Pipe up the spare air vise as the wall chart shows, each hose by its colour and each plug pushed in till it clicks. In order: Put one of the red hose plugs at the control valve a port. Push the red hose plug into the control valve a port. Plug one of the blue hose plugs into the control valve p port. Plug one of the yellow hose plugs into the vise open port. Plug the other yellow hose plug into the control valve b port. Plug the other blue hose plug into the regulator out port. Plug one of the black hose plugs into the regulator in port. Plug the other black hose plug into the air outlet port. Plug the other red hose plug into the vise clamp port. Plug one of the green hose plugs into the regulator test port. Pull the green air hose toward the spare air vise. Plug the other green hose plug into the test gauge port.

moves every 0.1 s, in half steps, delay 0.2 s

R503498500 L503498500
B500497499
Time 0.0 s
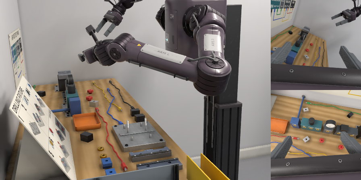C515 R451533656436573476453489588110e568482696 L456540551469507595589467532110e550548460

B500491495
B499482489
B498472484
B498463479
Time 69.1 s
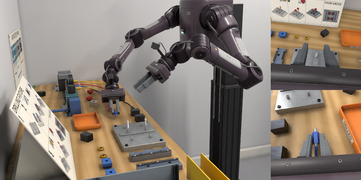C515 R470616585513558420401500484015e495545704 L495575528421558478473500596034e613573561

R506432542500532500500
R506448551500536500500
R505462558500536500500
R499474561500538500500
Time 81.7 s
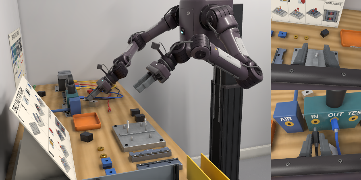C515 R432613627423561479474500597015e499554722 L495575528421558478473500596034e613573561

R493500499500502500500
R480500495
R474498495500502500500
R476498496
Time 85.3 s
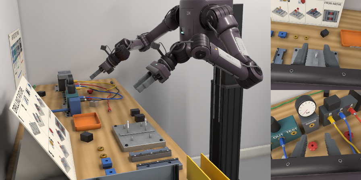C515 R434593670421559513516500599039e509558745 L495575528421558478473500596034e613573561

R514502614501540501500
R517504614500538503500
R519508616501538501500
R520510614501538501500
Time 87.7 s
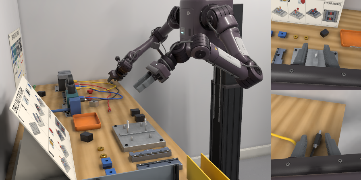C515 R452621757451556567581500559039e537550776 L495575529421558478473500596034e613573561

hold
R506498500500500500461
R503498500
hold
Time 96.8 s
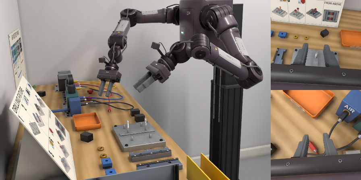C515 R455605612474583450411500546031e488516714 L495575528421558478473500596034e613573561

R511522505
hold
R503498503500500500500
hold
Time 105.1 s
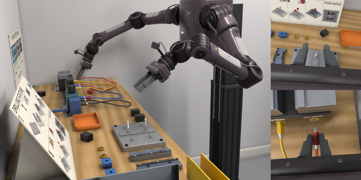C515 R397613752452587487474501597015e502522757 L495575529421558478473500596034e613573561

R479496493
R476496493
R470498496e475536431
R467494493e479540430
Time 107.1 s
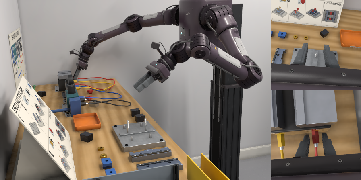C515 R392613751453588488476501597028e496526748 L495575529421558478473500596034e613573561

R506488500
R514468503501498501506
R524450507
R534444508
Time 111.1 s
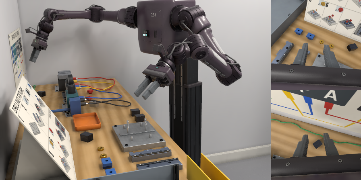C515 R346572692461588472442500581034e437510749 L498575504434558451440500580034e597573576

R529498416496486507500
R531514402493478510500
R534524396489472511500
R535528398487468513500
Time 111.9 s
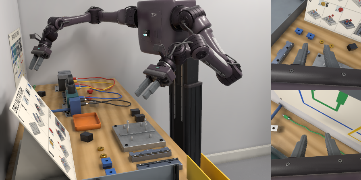C515 R357579656462578450420500560040e435512746 L499575504434558451440500580034e597573577

R526542408482468510500
R526548411482468507500
R521552412482468507500
R517558413482470507500
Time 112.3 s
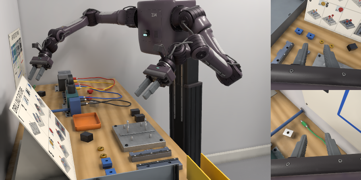C515 R363588635472568432408500538040e430515738 L499575504434558451440500580034e597573576

R510564421483472506500
R502564432486476503500
R492560453492486503500
R488548475 L501498501
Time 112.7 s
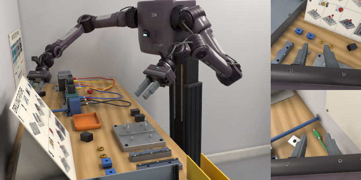C515 R366602616486558420401500517040e424523724 L499575504434558451440500580034e597573576

R493526490499500501500
hold
hold
hold
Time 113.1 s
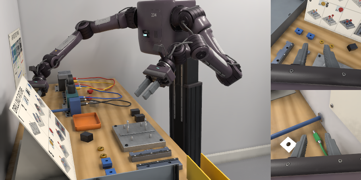C515 R364610611489556418401500513040e423531713 L499575504434558451440500580034e597573576

hold
hold
R500500503
hold
hold
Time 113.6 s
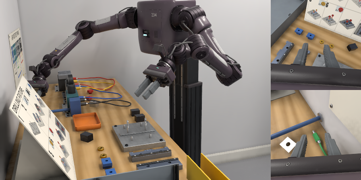C515 R364610611489556418401500513040e423531713 L499575504434558451440500580034e597573576

R501498501
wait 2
R504508484
R504520467499498499500
R500536466
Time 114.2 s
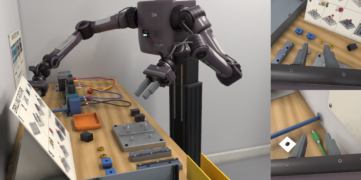C515 R364611611489556418401500513040e423531712 L499575504434558451440500580034e597573576

R495546476
R497546486
R497536492
R499518496
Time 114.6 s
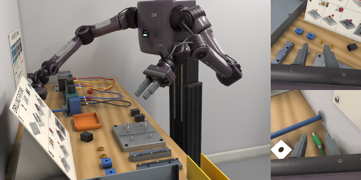C515 R363619604490556418401501512040e424538703 L499575504434558451440500580034e597573576

hold
hold
R503496503500500500460
R501498501
R501498501
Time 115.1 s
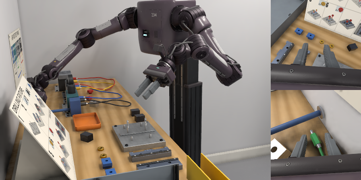C515 R363623603490556417401501512040e425542698 L499575504434558451440500580034e597573576

hold
hold
hold
hold
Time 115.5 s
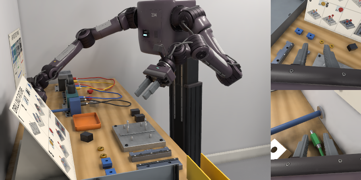C515 R363623603490556417401501512026e425542698 L499575504434558452440500580034e597573576

hold
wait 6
R511470505
R520442511
R523422517
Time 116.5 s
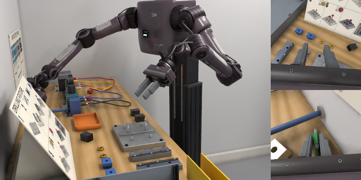C515 R363623603490556417401501512015e425542698 L499575504434558451440500580034e597573576

R529414519500502500500
R527408524500510500500
R523408528500520500500e507444571
R519410532500526500500
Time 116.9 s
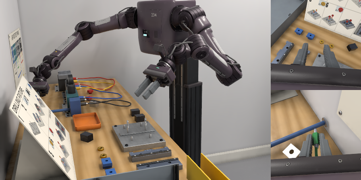C515 R367608606489556418401500513015e423530711 L499575504434558451440500580034e597573576

R519412535500530500500
R518414539500532500500
R516414544500532500500
R515414548501530499500
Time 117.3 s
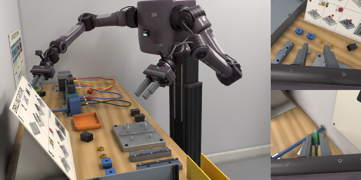C515 R372588612473556421405500532015e425520728 L499575504434558452440500580034e597573577

R516418549501530499500
R513426546500526500500
R510438541500520500500
R506464525500512500500
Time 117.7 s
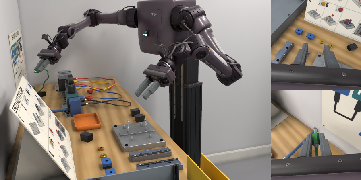C515 R375570623456556430415500553015e432515741 L499575504434558452440500580034e597573577

R502488510
hold
R500498500
hold
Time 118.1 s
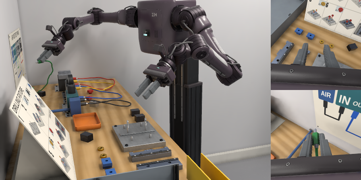C515 R376562628449556435421500561015e435514746 L499575504434558451440500580034e597573576

B497500500
B488501500
B475502500
B461503500
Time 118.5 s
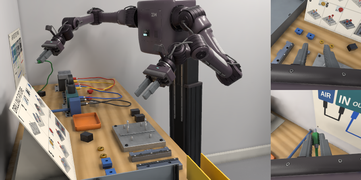C515 R376562628449556435421500561015e435514746 L499575504434558452440500580034e597573577

B450504499
B443504499
B440505499
B441505500
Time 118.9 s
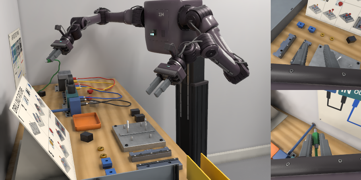C515 R389562637449556435421500561015e449514755 L512575513434558452440500580034e610573585

B445504500
B452503500
B462503499
B474502499
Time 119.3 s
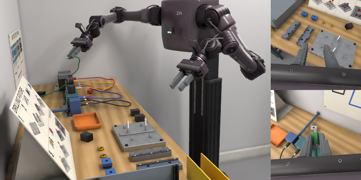C515 R412561651449556435421500562015e470514768 L534575526434558452441500580034e632573598

B488501500
hold
hold
hold
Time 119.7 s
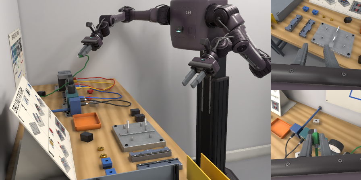C515 R423561658449555435421500562015e481514775 L545574534434557452441500581034e642573605

hold
hold
R506494506500500500500
hold
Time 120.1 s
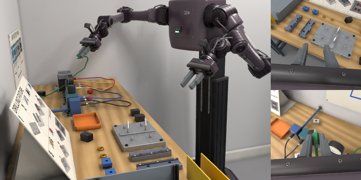C515 R421562657449556435421500562015e481514775 L543575532434558452441500580034e642573605

hold
hold
hold
R514528500500506500500
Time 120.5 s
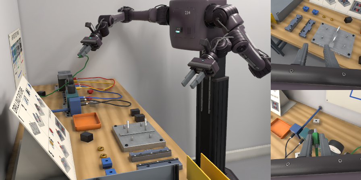C515 R422562657449556435421500562015e481514775 L544575533434558452441500580034e642573605

R523558497500514500500
R525578491500524500500
R528584488500534500500
R528584488500538500500
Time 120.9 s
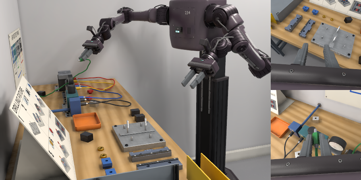C515 R424568657446556437424500565015e480515773 L544575533434558452441500580034e642573605

R528580488500538500500
R521578490501538501500e465532418
R510578490501538501500e469538411
R497582492500536500500
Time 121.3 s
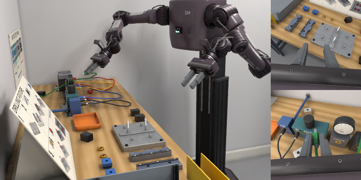C515 R429586654432556454444500583015e473521762 L544575533434558452441500580034e642573605

R487584493500534500500
R482574496500524500500
R482554496500512500500
R489526500499506501500
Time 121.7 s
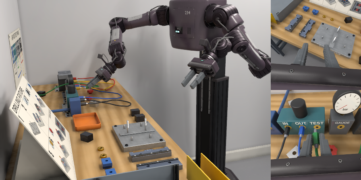C515 R429605651421556474469500595015e469531744 L544575533434558452441500580034e642573605

R497508503
hold
hold
R487498499500500497500
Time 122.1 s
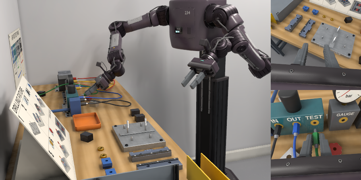C515 R426613651419556479475500597015e469535738 L544575533434558452441500581034e642573605

R474498495501500496500
R472498495
R474498495
R474496495
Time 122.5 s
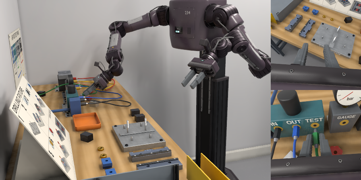C515 R423612650420557480475500597015e469535738 L544575533434558452441500580034e642573605

R474496495
R467496493
R465496493
R466496495497502500500
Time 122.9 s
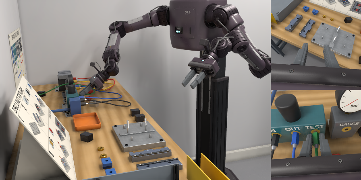C515 R419612649421558480475499597015e469535736 L544575533434558452441500581034e642573605

R476494496497502500500
R492496500
R509496506
R511496505
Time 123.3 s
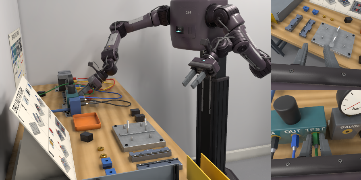C515 R418613648423560480475499597015e469536735 L544575533434558452441500581034e642573604

R511496505
hold
R510496504
R510496504500500503513
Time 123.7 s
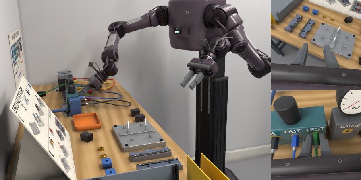C515 R418613648422559480475500597015e469535737 L543575532434558452441500580034e642573605

hold
R510496504500500500500
hold
hold
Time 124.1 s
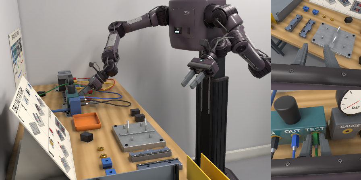C515 R418613648421558479475500597015e469535736 L543575532434558452441500580034e642573605

hold
R501498501
R507484501
R514466505500498497506
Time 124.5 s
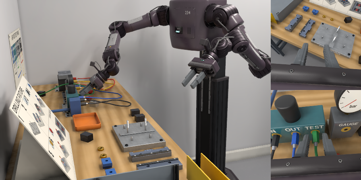C515 R419612649421558480475500597028e469535737 L544575533434558452441500581034e642573605

R520448514500492497500
R522436524500486500500
R520430534500476500500
R516430541500468500500
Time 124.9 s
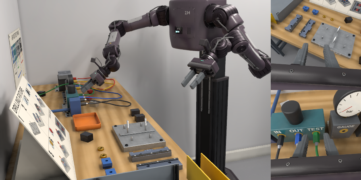C515 R422606650423559477472500596034e469533741 L544575532434558452441500581034e642573605

R512436548499464501500
R509440551499462501500
R508440552499462501500
R506442556499464501500
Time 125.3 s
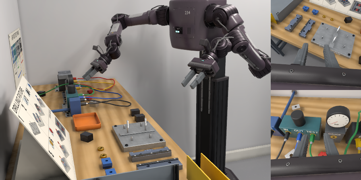C515 R425591658429559461452500588034e473523761 L544575533434558452441500581034e642573605

R504444559499470501500
R501448559500478500500
R501468537500488500500
hold
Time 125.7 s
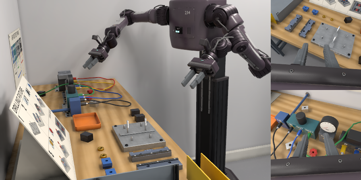C515 R426578670441558444431500572034e486518782 L544575533434558452441500581034e642573605

R500500500
hold
R501498501
hold
